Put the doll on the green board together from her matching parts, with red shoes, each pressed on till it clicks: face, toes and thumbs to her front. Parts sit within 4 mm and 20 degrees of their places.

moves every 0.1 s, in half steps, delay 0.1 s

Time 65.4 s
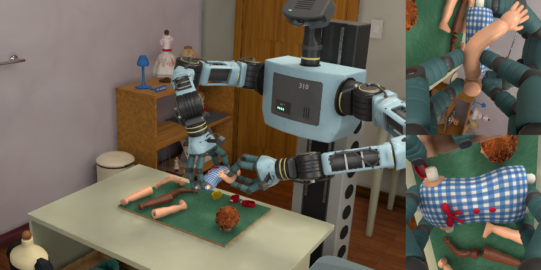C519 R512642593529596498436517425095t519442631i519554631m481557631r481447631e493583671 L530638587416532543464407499012t518513630i519485631m481483631r481515631e650600557

Ri502446492m502442492r502550492 L490498501494506496500
Ri502446492m502441492r502550492 L488500505
Ri502446492m502441492r502550492 L488500509
Ri502446492m502442492r502550492 L491502511
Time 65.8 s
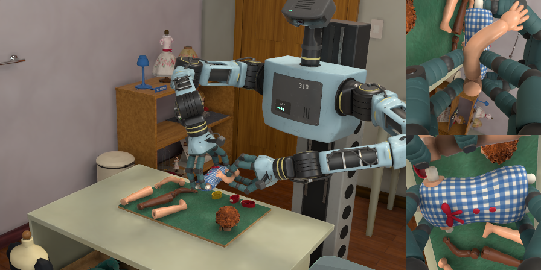C519 R512642593529596498436517425095t519442631i519554631m481557631r481447631e493583671 L528638587417534545463407502012t518513630i519485631m481483631r481515631e647599557

Ri502446492m502442492r502550492 L491500511
Ri502446492m502442492r502550492 L490502509
R502498502i502446492m502442492r502550492 L490502509
R506496500i502446492m502442492r502550492e506492492 L490502509
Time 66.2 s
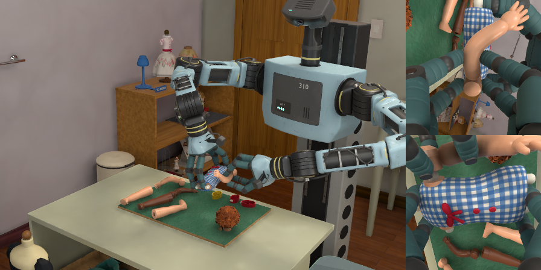C519 R512642593529596498436517425095t519442631i519554631m481557631r481447631e493583671 L527639589417535545463407503012t518513630i519485631m481483631r481515631e646599556

R510496497i502446492m502442492r502550492 L489502511
R512496495i502446492m502442492r502550492 L489502511
R512496495i502446492m502441492r502550493
Ri502446492m502441492r502549493
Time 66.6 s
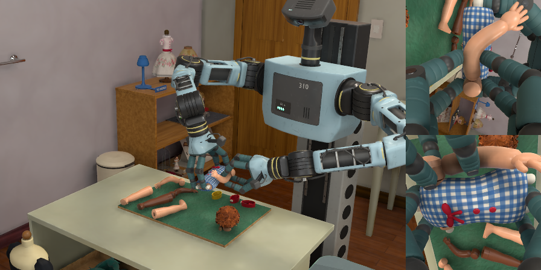C519 R513642593528596498436517425095t518442631i519554631m481558631r481447631e494582671 L526639589417535544462407503012t518513630i519485631m481483631r481515631e644599556

R508496498i502446492m502441492r502549493
R504496502i502446492m502441492r502549493 L496498506
R500498504i502446492m502441492r502549493 L500498504
R498500508i502446492m502441492r502549493 L504496500
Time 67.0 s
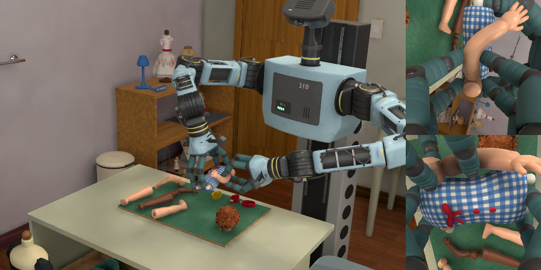C519 R513642593528596498436517425095t518442631i519554631m481558631r481447631e494582670 L526639589417535544462407503012t518513630i519485631m481483631r481515631e644599556

R496500508i502446492m502441492r502549493
Ri502446492m502441492r502550493 L504498500
Ri502446492m502441492r502550493
Ri502446492m502441492r502550493 L504498498t501476488i499542468m499543468r499459471
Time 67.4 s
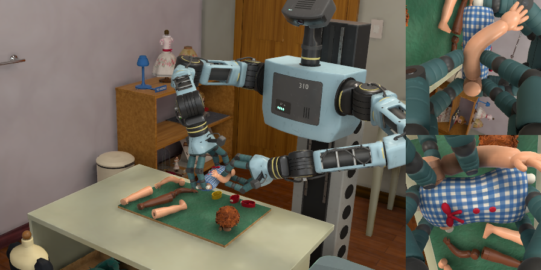C519 R513642593529596498436517425095t519442631i519554631m481557631r481447631e494582671 L526639589418535545462407503012t518513630i519485631m481483631r481515631e645599556

Ri502446492m502441492r502550493
Ri502446492m502441492r502550493
Ri502446492m502441492r502549493
R498500504i502446492m502441492r502549493 L502498500t500487495i499524488m499525488r499477489
R500500502i502446492m502441492r502549493 L500498500t500499500i500499500m500499500r500499500
Rt499537500i502446492m502441492r502549493 L500498502t500502500i500498500m500498500r500502500
R502498502i502446492m502441492r502549493 L500498502t500504500i500496500m500496500r500504500
Ri502446492m502441492r502549493 Lt500511500i500491500m500491500r500510500
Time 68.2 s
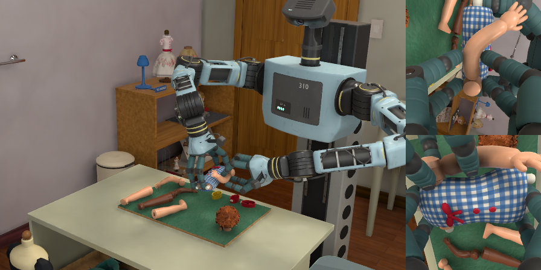C519 R513642593529596498436518425095t519442631i519554631m481557631r481447631e494582671 L526639589417535544462407503017t518515631i519482631m481480632r481517631e645599556

Ri502446492m502441492r502549493 Lt500519500i500483500m500484499r500517500
Ri502446492m502441492r502549493 Lt500514500i500486500m500488500r500513500
Ri502446492m502441492r502549493 Li500492500
Ri502446491m502441491r502549492 L496502502500504502500m500498500
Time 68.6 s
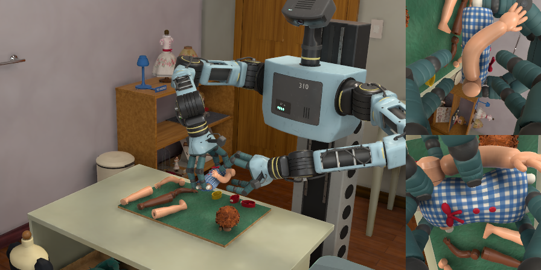C519 R513642593529596498436517425095t519442631i519554631m481557631r481447631e494582671 L526639589417535544462407503047t518532631i519468631m481468631r481531631e645599556

Ri502446491m502441491r502549492 L486504505502508504500
Ri502446492m502441492r502549493 L474508507506514508500e472552504
Ri502446492m502441492r502549493 L463512510509520512500e458568506
Ri502446492m502441492r502549493 L459514514511522511500e450572509
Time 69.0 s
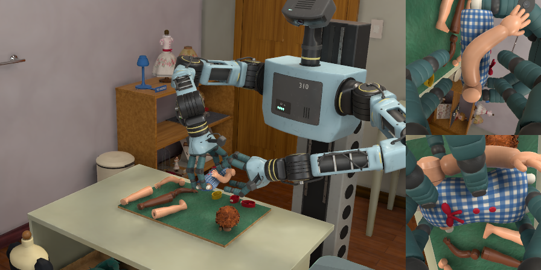C519 R513642593528596498436517425095t519442631i519554631m481557631r481447631e494582671 L523640590419532549465406503049t518533631i519467631m481467631r481533631e643602556

Ri502446492m502441492r502549493 L461512516509518512500e453566511
Ri502446492m502441492r502549493 L471508518e465548510
Ri502446491m502441491r502549492 L483504513
Ri502446491m502441491r503549492 L492502508500502502500
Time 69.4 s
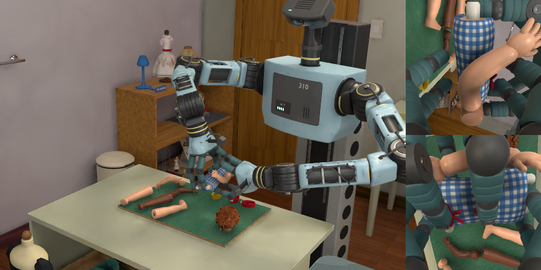C519 R513642593529596498436517425095t519442631i519554631m481557631r481447631e494582671 L518642592423525558470405502049t518533631i519467631m481467631r481533631e636612557

Ri502446492m502441492r503549493
Ri502446492m502441492r503549493
Ri502446492m502441492r503549493
Ri503446491m503441491r503549492
Ri503446491m503441491r503549492 Lt500495500i500505500m500505500r500495500
Ri503446492m503441492r503549493
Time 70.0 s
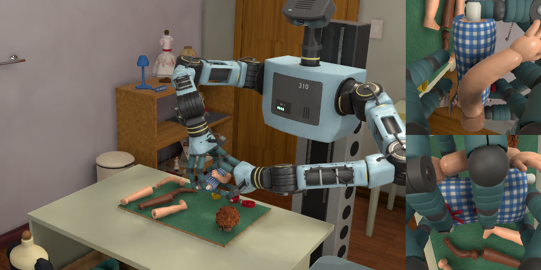C519 R513642593529596498436517425095t519442631i519554631m481557631r481447631e494582671 L517642593423525558471404502049t518533631i519467631m481467631r481533631e635614558

Ri503446492m503441492r503549493 Li500505500m500505500r500495500
Ri503446492m503441492r503549493 Lt500495500i500505500m500505500r500500499
Ri503446491m503441491r503549492 Lt500495500i500505500m500505500
Ri503446491m503441491r503549492 Lt500495500i500505500m500506500
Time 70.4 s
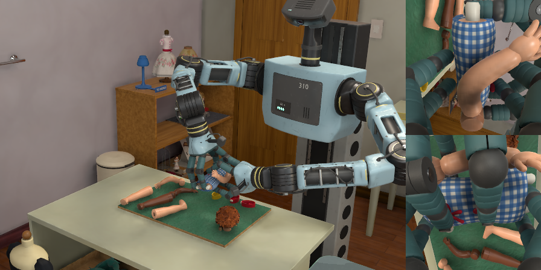C519 R513642593529596498436517425095t519442631i519554631m481557631r481447631e494582671 L517642593423525558471404502039t518527631i519472631m481472631r481530631e635614558

Ri503446491m503441491r503549492 Lt500501500i500505500m500506500
Ri503446492m503441492r503549493 Li500505500m500506500
Ri503446492m503441492r503549493 Lt500498499i500502499m500502499r500499500
Ri503446492m503441492r503549493 Lt500485496i500517494m500517494r500481496
Ri503446491m503441491r503549492 Lt500474490i500532484m500532484r500464487
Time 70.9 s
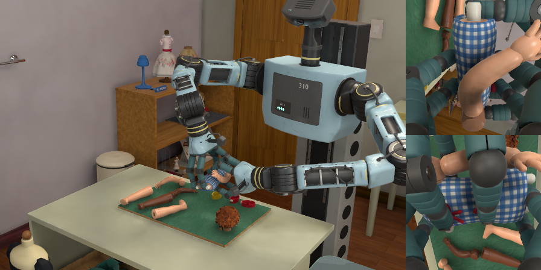C519 R513642593529596498436517425095t519442631i519554631m481557631r481447631e494582671 L517642593423525558471404502033t518527631i519477631m481478632r481531631e635614558

Ri503446491m503441491r503549492 Lt500468485i500542475m500542474r500455478
Ri503446491m503441491r503549492 Lt500470486r500458479
Ri503446492m503441492r503549493 Li500542475r500461480
Ri503446492m503441492r503549493
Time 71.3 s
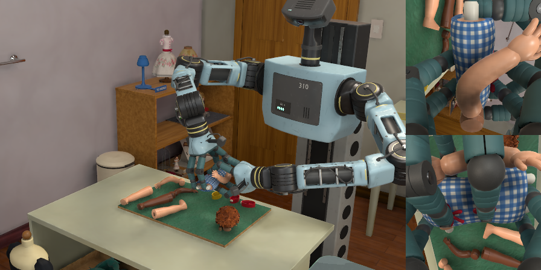C519 R513642593529596498436518425095t519442631i519554631m481557631r481447631e494582670 L517642593423525558471404503029t518523630i519478631m481479631r481526630e635614558

Ri503446492m503441492r503549493
Ri503446492m503441492r503549493
Ri503446491m503441491r503549492
Ri503446491m503441491r503549492
Rt499519502i502471500m502469501r502525500
Rt500501500i500500501m500500501r500500501
Rt500498500i500502500m500502500r500498500
Rt500496500i500504500m500504500r500496500
Rt500492500i500510500m500507500r500489500 Li500542474r500459479
Rt500492499i500511499m500508499r500488499
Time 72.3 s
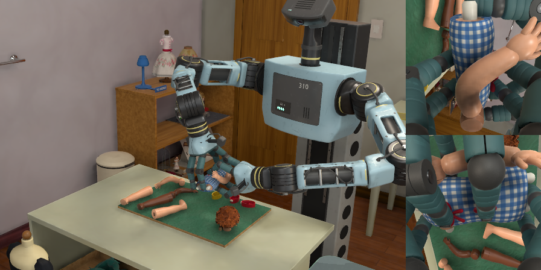C519 R513642593529596498436518425106t519437631i519560631m481562631r481441631e494582671 L517642593423525558471404502028t519523630i519478631m481479631r481526630e635614558

Rt500496500i500508500m500504500r500492500 Lt500474489i500540477m500538477r500462481
Rt499500500i500502500 L500498502t500480493i500532484m500531485r500471488
R496490502 Lm500530485
R492474502r500501500
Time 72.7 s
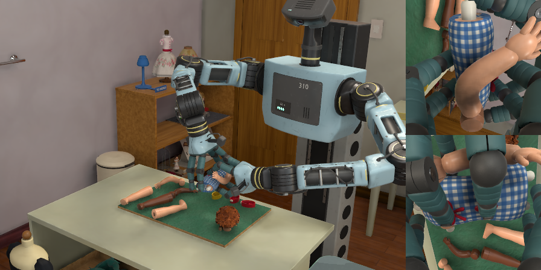C519 R513642593529596498436517425112t519433631i519567631m481567631r481433631e494582671 L517642593423525558471404502029t519523630i519477631m481479631r481527630e635614558

R486452505
R482432505
R482434505
R488454503
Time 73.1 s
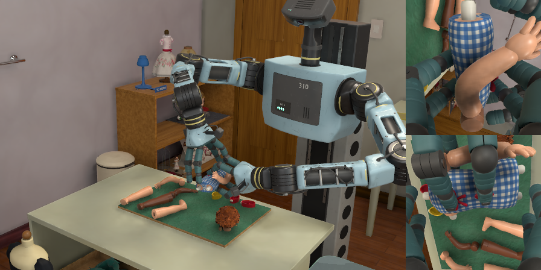C519 R511635593529596498436517425112t518434631i519566631m481566631r481434631e494580671 L517642593423525558471404502029t519523630i519477631m481479631r481527630e635614558

R494476502
hold
hold
hold
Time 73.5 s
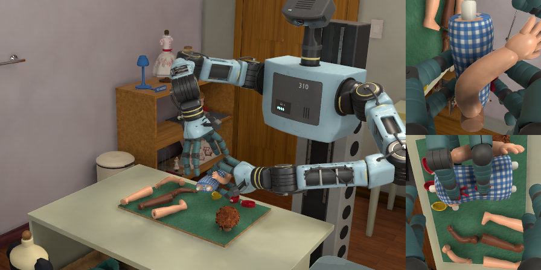C519 R510630593529596498436517425112t518434631i519566631m481566631r481434631e494578672 L517642593423525558471404502029t519523630i519477631m481479631r481527630e635614558

R495504512502494502500t500506500i500494500m500494500r500506500 L506496504504498500500
R487510523504486506500t500513500i500488500m500488500r500512500 L510492505508498500500
R478518537507476510500t500513500i500488500m500488500r500512500 L516490507512496497500e518514507
R473522550509466514500t500512500i500489500m500489500r500511500 L519486509516496497500
R469526558511460515500t500512500i500489500m500489500r500511500e491498515 L525484511522494497500
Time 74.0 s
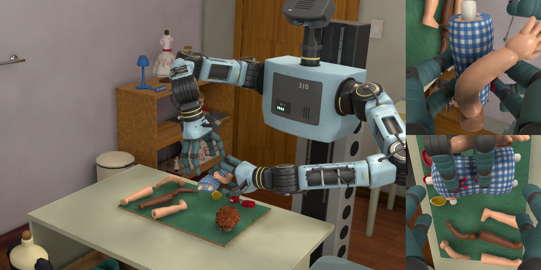C519 R507632597526597502442517421093t518446631i519555631m481556631r481445631e493578673 L518641593422523558470405497029t519523630i519477631m481479631r481527630e637615558

R465528562513456515500t500512500i500489500m500489500r500511500e493496514 L529480512526494499500t499479493i501535483m501532484r501468487e535522514
R466530564517456513500t500512500i500489500m500489500r500511500e493496512 L533478514528492498500t499476491i501538479m501536480r501464483e539526518
R464530564519456513500t500512500i500489500m500489500r500511500 L533478514530492498500t499474489i501542475m501539476r501461480e541528520
R466530564519456511500t500512500i500489500m500489500r500511500 L535480514530492496500t500472488i501543473m501541474r501459478e541524520
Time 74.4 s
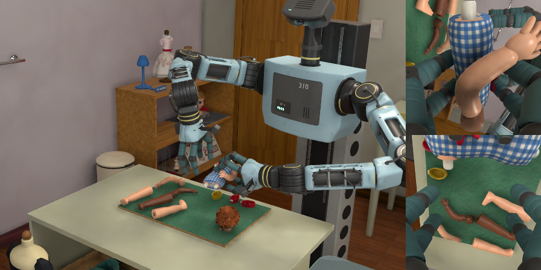C519 R502637606516598514460519410067t518460631i519544631m481544631r481457631e492578676 L523638595420516558469406484029t519523630i519478631m481479631r481527630e644618561

R464530564519456511500t500512500i500489500m500489500r500511500 L533480516530492496500i501543473m501541474r501459478e539522520
R464532566521456509500t500511500i500488500m500488500r500512500 L535480516530494496500i501543473r501459478e539522522
R464530564521454509500t500505500i500488500m500488500r500512500 L533478516530494496500e539522524
R466532564522456507500t500503499i500495499m500495499r500505499 L535478514530492498500e540520526
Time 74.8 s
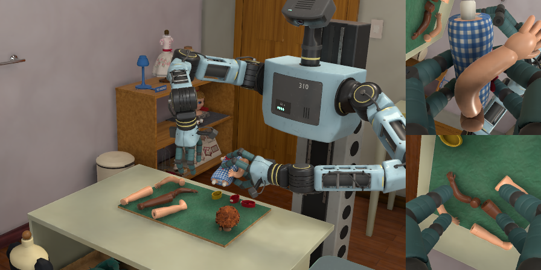C519 R497641615507597525478526406044t518473631i519533632m481533631r481467631e490578678 L527635596418510557468410469029t519522630i519477631m481479631r481526630e649621563

R466530564524456505500t500513496i500481494m500481494r500519494 L533478514530492498500e540518526
R466532564526456503500t500504499i500493498m500493498r500507498 L533478516530492498500e540518528
R466532564526458503500t500512497i500480494m500481494r500519494 L533478516530492496500e540518528
R465536562526458501500t500494502i500505502m500505502r500495502 L533480516528492496500e540518530
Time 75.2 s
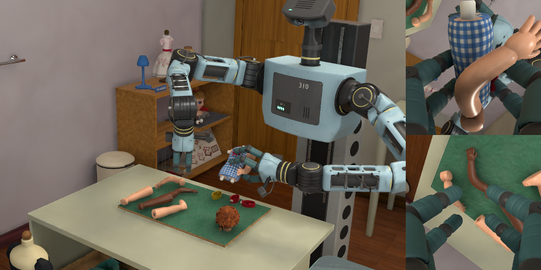C519 R491646625497593537500537407020t518483629i519518629m481519629r481482629e489579680 L533632598416502554468417454029t519522630i519477631m481479631r481526630e655623567

R467538560526460501500r500493503 L533480514528494496500e538516530
R475542555522468499500m500510504 L529482512524494499500e532514528
R481544547518478499500i500506502 L523484511520496499500e525510523
R490536533510488499500 L515490509e517508515
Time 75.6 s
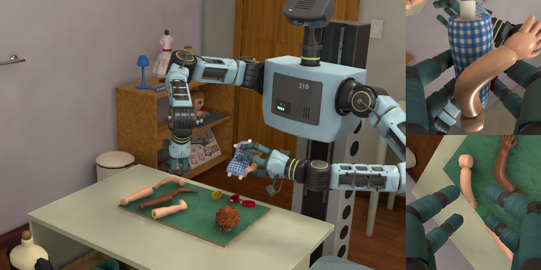C519 R485652635488587548520549415027t518478631i519521630m481521630r481479631e488581682 L538629600414496550469426441029t519522630i519477631m481479631r481526630e662625572

Rm500501500 L508494506i501543473m501541474r501459478
R498508508 Li501543473m501541474r501459478
Li501543473m501541474r501459478
Li501543473m501541474r501459478
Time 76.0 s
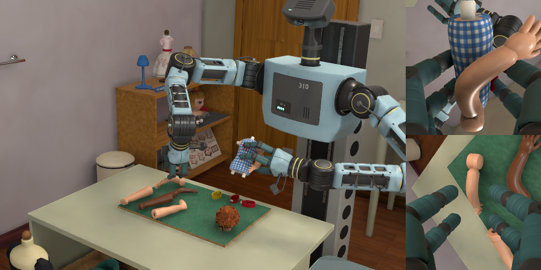C519 R484656639485585551524553419030t518477631i519524631m481523631r481477631e487583682 L539627601413494549469429436029t519522630i519477631m481479631r481526630e664626573

Li501543473m501541474r501459478
R500502502 Li501543473m501541474r501459478
R497514510 Li501543473m501541474r501459478
R493530520500498500500 Li501543473m501541474r502459478
R492546531 Li501543473m501541474r502459478
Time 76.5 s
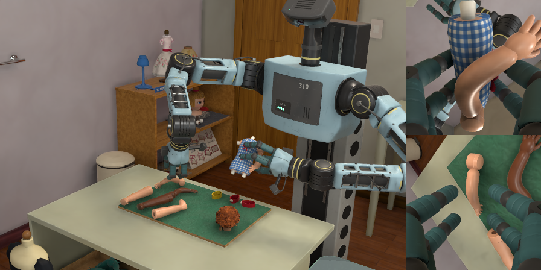C519 R483658639485585551524553419031t518477631i519524631m481524631r481477631e487583682 L539627601413494549469429436029t519522630i519477631m481480631r481526630e664626573

R490554535 Li501543473m502541474r502459478
R492550533 Li502543473m502541474r502459478
R493542526 Li502543473m502541474r502459478
R495526518 Li502543473m502541474r502459478
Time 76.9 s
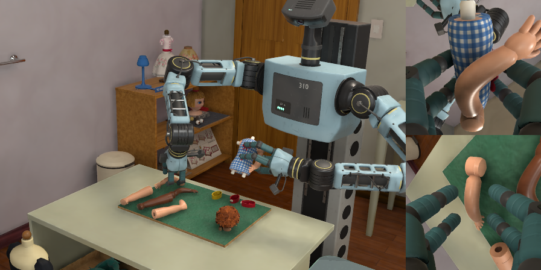C519 R482666644485585551525553419031t518477631i519524631m481524631r481477631e485587686 L539627601413494549469429436029t519522630i519477631m481480631r481526630e664626573

Lt499473489i502543473m502541475r502459478
Li502543473m502541475r502459478
Li502543473m502541475r502459478
Li502543473m502541474r502459478
Li502543473m502541474r502459478
Rt500504500i500495500m500495500r500505500 Li502543473m502541475r502459478
Li502543473m502541475r502459478
